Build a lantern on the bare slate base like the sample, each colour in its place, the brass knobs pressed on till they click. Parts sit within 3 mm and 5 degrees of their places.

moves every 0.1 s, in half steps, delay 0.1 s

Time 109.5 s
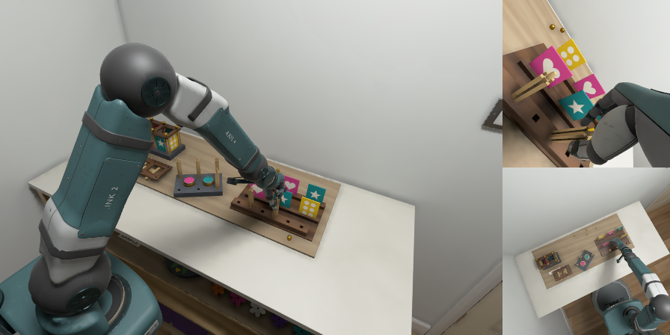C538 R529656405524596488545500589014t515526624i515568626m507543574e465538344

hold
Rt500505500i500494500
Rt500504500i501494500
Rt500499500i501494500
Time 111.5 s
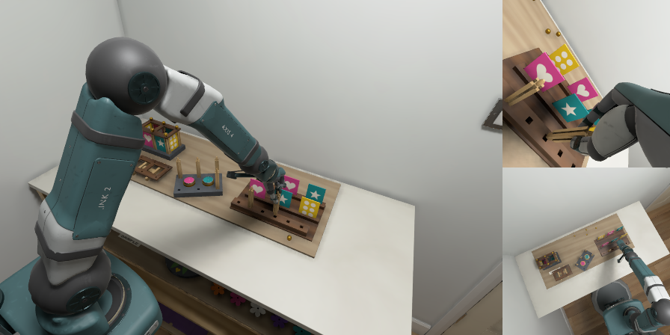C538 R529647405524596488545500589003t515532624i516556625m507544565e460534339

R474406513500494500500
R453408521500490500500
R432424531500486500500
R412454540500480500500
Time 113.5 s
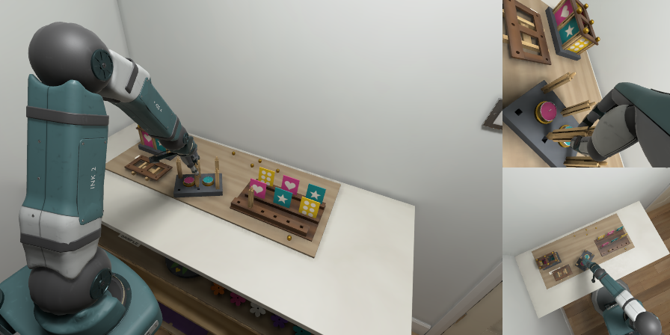C538 R461651437526597503489500599003t515532624i516556625m507544563e441534350

hold
R503502502493498499500
R508504503486498502500
R508504503489500501500
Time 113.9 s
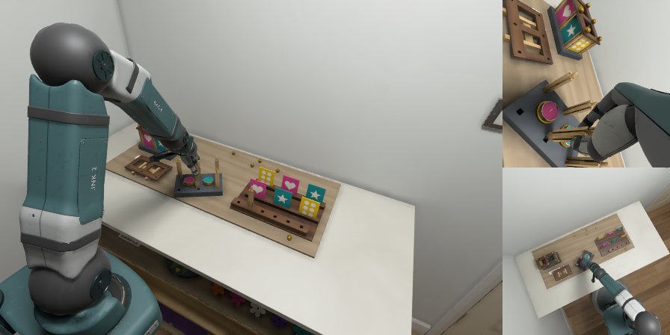C538 R461651437526597500488503599003t515532624i516556625m507544563e441534350

hold
R500502497
hold
R500504500
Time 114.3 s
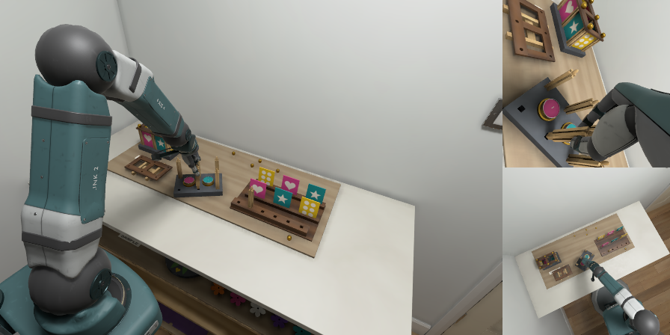C538 R461652437525597497489506599003t515532624i516556625m507544563e442535351

R500506500
R500510500
R500510500
hold
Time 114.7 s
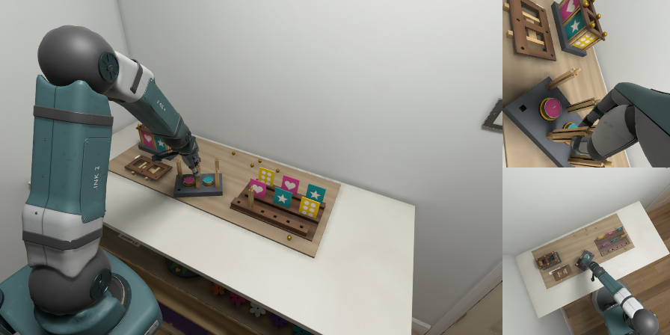C538 R461653437525597497489506599003t515532624i516556625m507544563e442535352

hold
hold
R497504500500496497500
R496508499500494497500
R496512499500496497500
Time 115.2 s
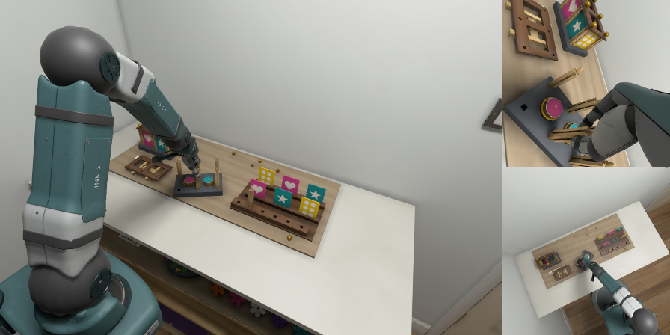C538 R461655437526596497486507599003t515532624i516556625m507544563e442536353

R498514499
R500512500
R500510500
hold
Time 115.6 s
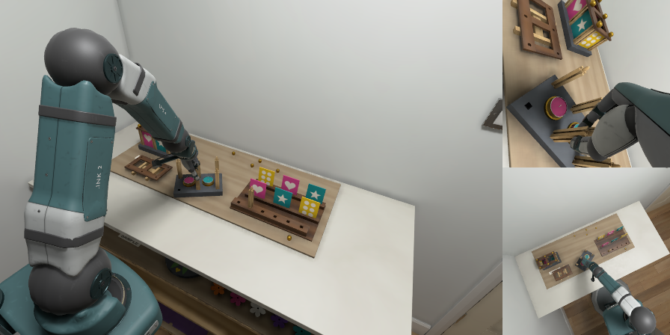C538 R461657437527596497486507599003t515532624i516556625m507544563e442536355

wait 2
R500502500t501506498i501494498
Rt500499500i500499500
Rt500498500i500502500
Rt500496500i499504500
Rt500494500i499510500m500500502
Ri499509500m500499507
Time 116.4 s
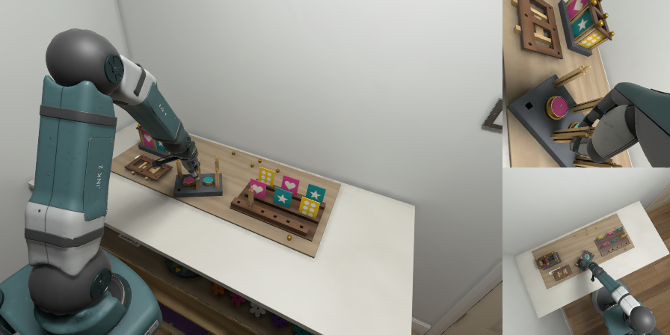C538 R461657437527596497486507599007t515529624i516558625m507544563e442537355

Rt500499500m500499505
Rt500502500i500501500
Rm499500503
hold
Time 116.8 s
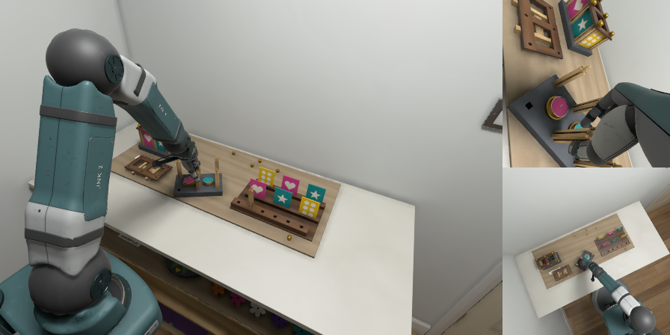C538 R461657437527596497486507599013t515526624i515567626m507543568e442537355

Rm500500502
Rm500500502
Rm500500502
R500490500m500500502
R500470500m500500502
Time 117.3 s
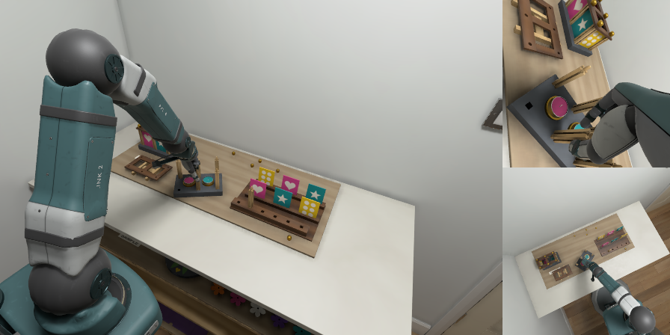C538 R461657437527596497486507599012t515527624i515566626m506543572e442537355

R505456497500502500500t500499500i500501500m500501502
R517450491502506501500
R542454482500514503500
R570464469502524504500
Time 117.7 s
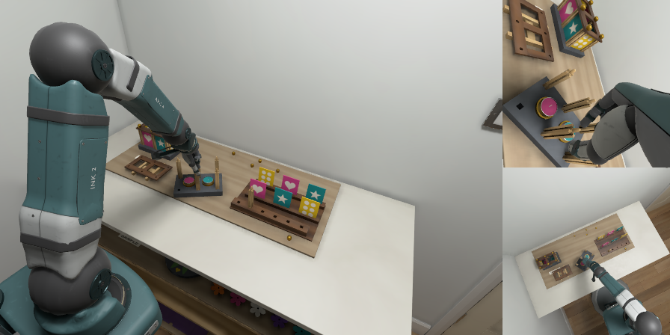C538 R463649436526596497489506599014t515526624i515567626m506543574e441534350

R591476460503532505500
R602486456505536507500
R606494454505536507500
R606496454503536505500
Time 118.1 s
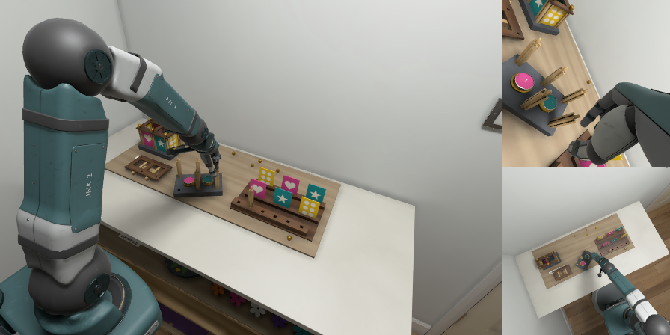C538 R484644427520598494515503599014t515526624i515568626m506543574e446531342

R605498451503536505500
R605498451506536505500
R592506458505530504500
R569518468503522502500
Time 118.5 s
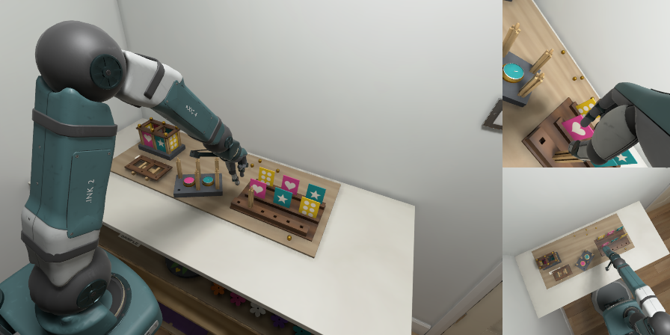C538 R503644418514599493538501592014t515526624i515568626m506543574e451531340

R545520479502514501500
R522512489
hold
hold
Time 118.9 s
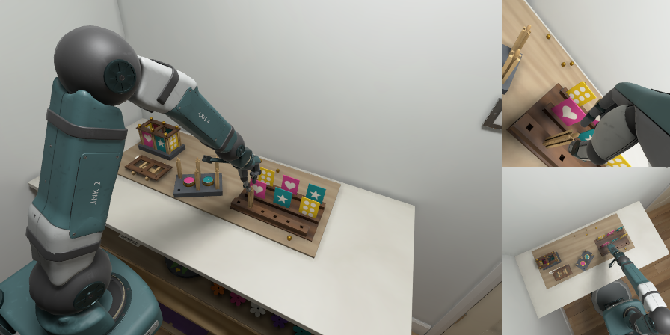C538 R509647416513599493544500590014t515526624i515568626m506543574e454532341

hold
R503518500
R503536500
R502546501
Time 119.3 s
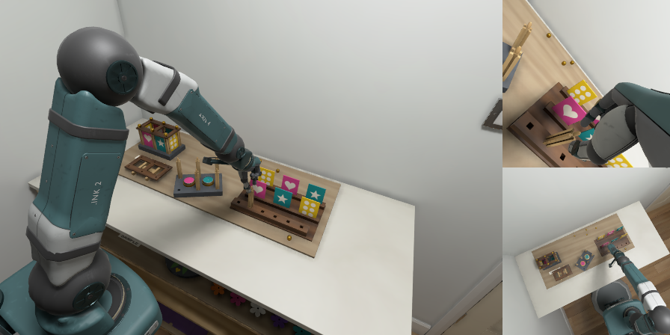C538 R509650415513599493544500590014t515526624i515568626m506543574e456534343

R500540500
R500524500
hold
R500500500
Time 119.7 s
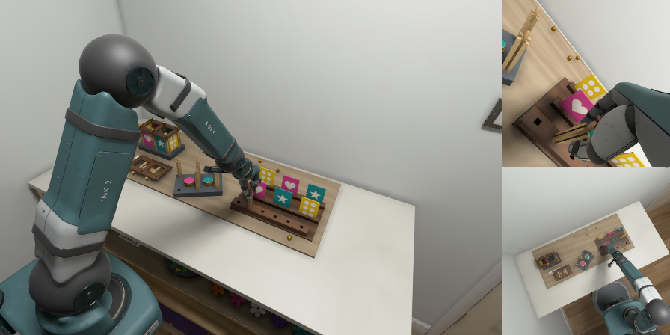C538 R509656416513599493544500590014t515526624i515568626m506543574e458536346

Rt500505500i500494500
hold
Rt500505500i500494500
Rt500504500i500494500
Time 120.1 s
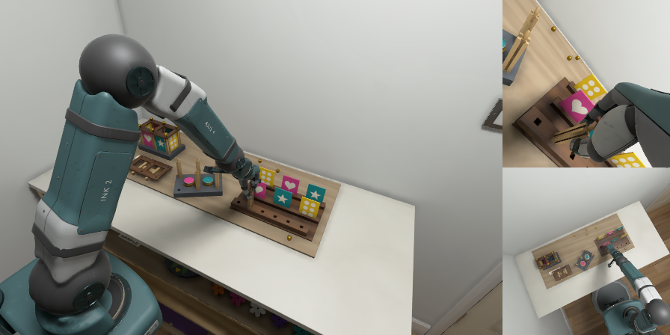C538 R509656415513599493544500590008t515530624i515563626m506543574e458536346

Rt500504500i501494500
Rt500504500i501493500
Ri501496498
Rt501507498i501492497m500500498
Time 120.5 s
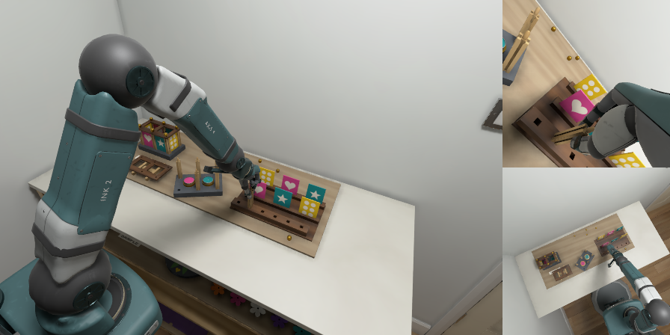C538 R509656415513599493544500590003t515533625i516558627m506543574e458536346

Rt502512496i502488495m500500497
Rt502513496m500500497
Rt501513496i502487496m500500497
Rm500500497
Rm500500497
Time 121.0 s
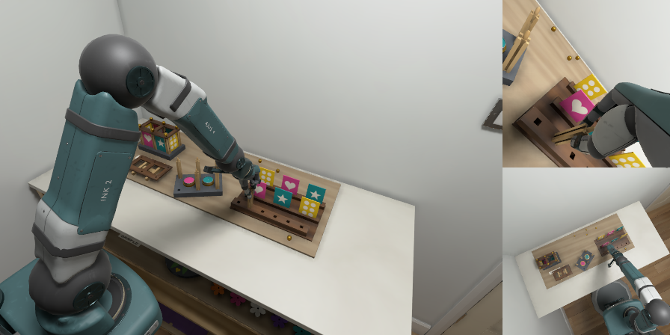C538 R509656415513599493544500590002t515534625i516557626m506544571e458536346

Rm500500497
hold
R500496500m500500497
R500480500
R500460500500498500500m500500497
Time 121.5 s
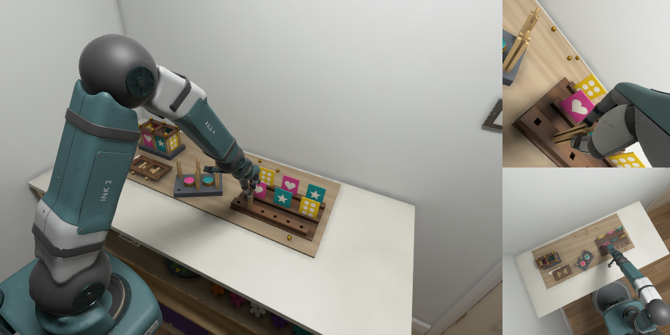C538 R509655416513599493544500590002t515533625i516557626m506544566e458536346

R493448502
R481446505500496500500
R454446512500490500500m500501499
R427448521500482500500
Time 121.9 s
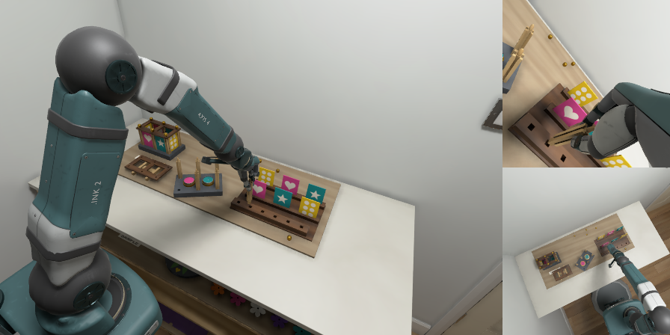C538 R506645416514599494542500591002t515533625i516557626m507544564e451531339

R408454526500478500500
R400462530500476500500
R397468533500476500500
R394474534499476502500
